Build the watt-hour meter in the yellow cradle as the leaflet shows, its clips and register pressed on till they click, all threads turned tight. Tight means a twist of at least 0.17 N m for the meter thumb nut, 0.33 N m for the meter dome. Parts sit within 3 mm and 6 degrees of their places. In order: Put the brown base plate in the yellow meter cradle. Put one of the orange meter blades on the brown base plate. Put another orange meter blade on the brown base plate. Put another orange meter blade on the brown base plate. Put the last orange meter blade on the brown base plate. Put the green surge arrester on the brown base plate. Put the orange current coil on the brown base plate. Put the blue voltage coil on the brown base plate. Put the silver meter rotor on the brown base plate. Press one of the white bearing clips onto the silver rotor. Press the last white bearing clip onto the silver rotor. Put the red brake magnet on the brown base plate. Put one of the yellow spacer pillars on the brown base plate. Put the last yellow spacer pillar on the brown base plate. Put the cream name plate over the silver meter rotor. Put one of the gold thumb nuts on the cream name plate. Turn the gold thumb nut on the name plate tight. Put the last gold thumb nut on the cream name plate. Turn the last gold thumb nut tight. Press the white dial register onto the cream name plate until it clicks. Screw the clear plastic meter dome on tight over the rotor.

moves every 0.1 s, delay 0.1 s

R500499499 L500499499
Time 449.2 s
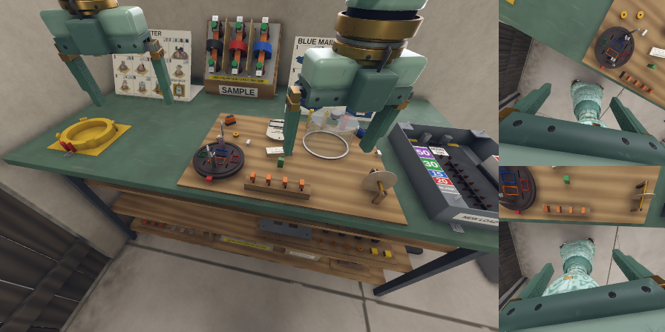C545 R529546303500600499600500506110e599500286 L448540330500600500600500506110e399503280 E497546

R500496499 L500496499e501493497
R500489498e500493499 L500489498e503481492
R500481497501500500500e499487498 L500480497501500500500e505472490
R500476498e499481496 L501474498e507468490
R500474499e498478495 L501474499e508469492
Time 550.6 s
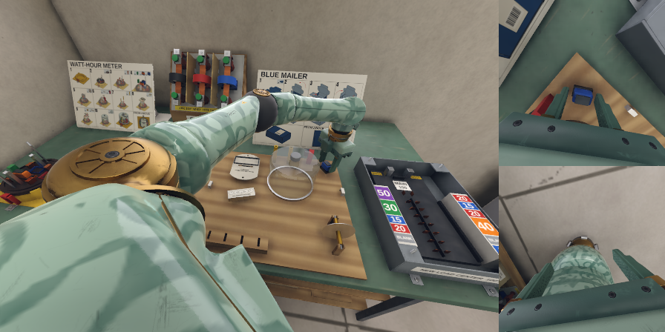C544 R554734188499600500485500401110e562610168 L571620374500600500536500407048e504551348 E558544

L500499500500500500460
L500499500500500500460
L499500500500500500490
L499500500500500500490
L499500500500500500490
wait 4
L500495499
L499488499
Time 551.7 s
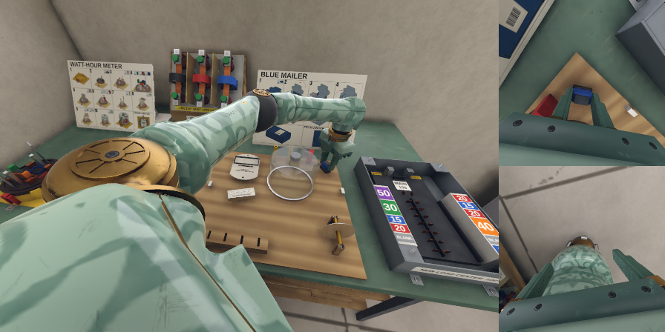C544 R554734188499600500485500401110e562610168 L571620374500600500536500407033e504551348 E558544

L496476500
L490466500e487480510
L482456499e476474513
L474451498
L466452498
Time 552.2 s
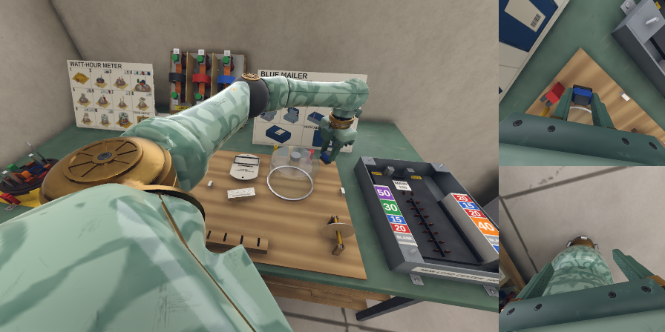C544 R553734188499600500485500401110e562610168 L568609374500600500536500407033e497542352 E558544

L459458498
L451471498
L443485498
L438494498
L436499497
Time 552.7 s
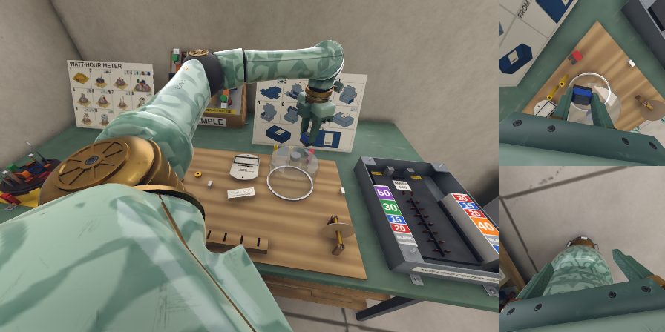C544 R553734188499600500485500401110e562610168 L542587373501600501536500407033e471534358 E558544

L436502497
L437504497
L437509498
L438513498
L437517498
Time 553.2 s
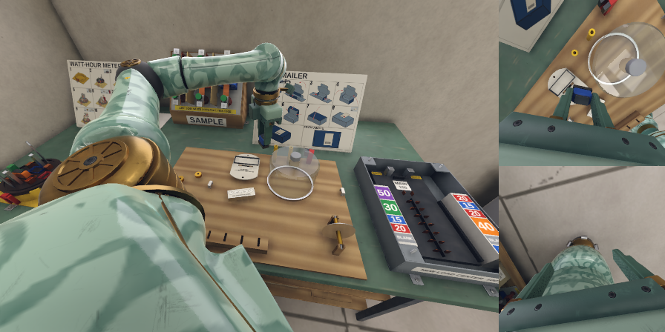C544 R554734188499600500485500401110e563610168 L508590371501600500536500407033e438538353 E558544

L438518497
L441517497e456510467
L446516498e462512467
L460512498e474509474
L475507499
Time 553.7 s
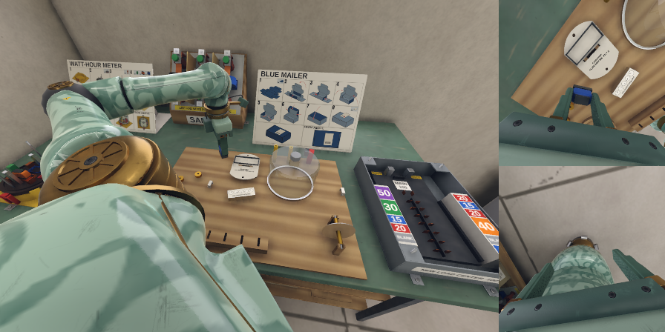C544 R554734188499600500485500401110e563610168 L475599370501600500536500407033e412544335 E558544

L488503499
hold
L500499500
hold
hold
B496504504
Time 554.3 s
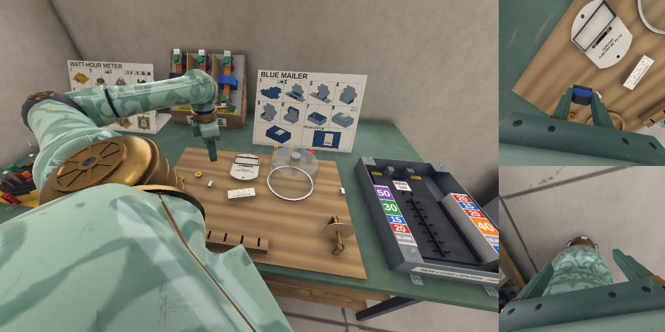C544 R554734188499600500485500401110e562610168 L469602370500600500536500407033e408545331 E558544

B490510512
B483516520
B478521526
B475525530
B473526531
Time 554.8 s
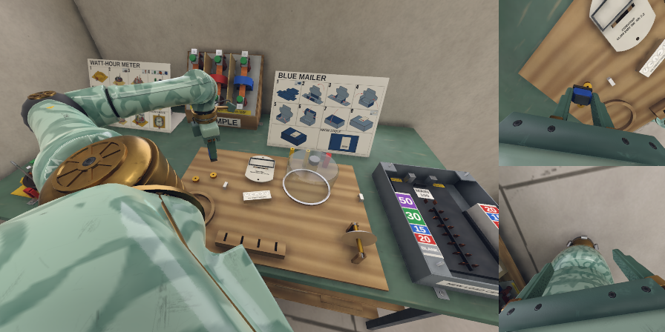C544 R553734188499600500485500401110e561610170 L468602370500600500536500407033e404545331 E558544

B474525530
B477522526
B482517521
B489511514
B496504506
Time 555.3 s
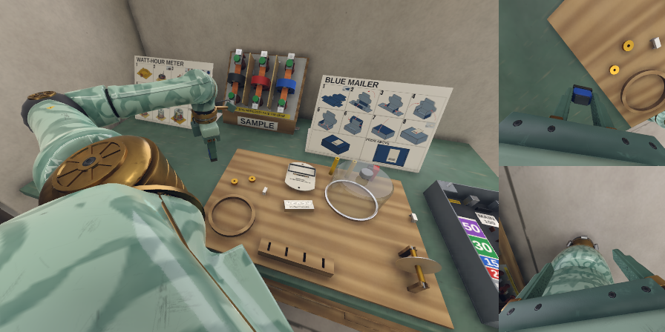C544 R554734188499600500485500401110e563610168 L469602370501600500536499407033e408545331 E558544

hold
hold
hold
hold
hold
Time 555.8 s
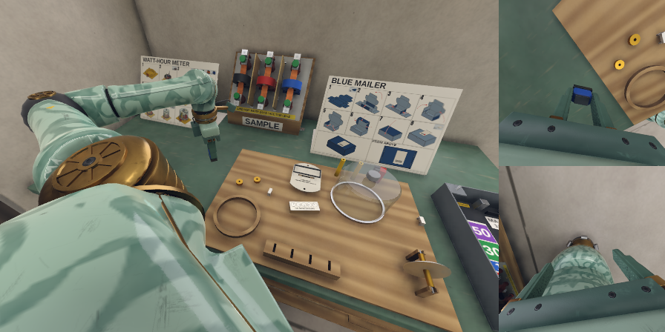C544 R554734188499600500485500401110e562610168 L469602370500600500536500407033e408545331 E558544

hold
L491498501500498500500
L479497502500495500500
L463496504500490500500
L449495506500487500500e481503472
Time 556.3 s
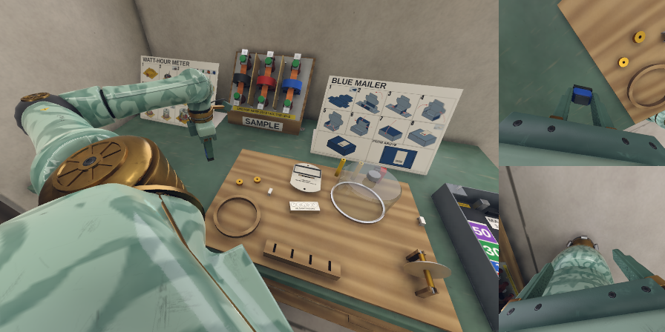C544 R554734188499600500485500401110e562610168 L464601371500600500539499408033e405545328 E558544

L441494506500485500500e481506468
L439494507500484501500e483503469
L438494508500484501500e488502475
L438493508500484501500e490499478
L438494507500484501500e493500483
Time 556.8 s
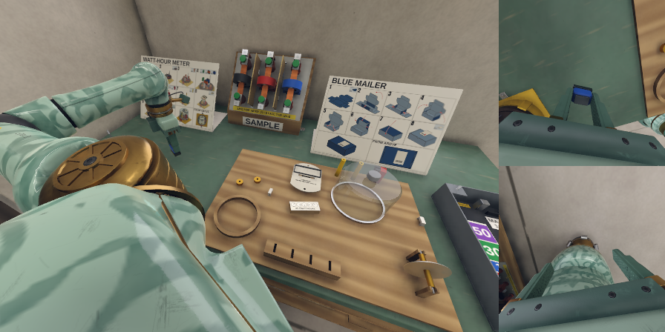C544 R554734188499600500485500401110e562610168 L436599374500600499561499421033e396547313 E558544

L437494507500484501500e495499487
L438494508501484501500e497499492
L438494508501484501500e499498498
L437494508500484501500e502499505
L439495508500484501500e505500511
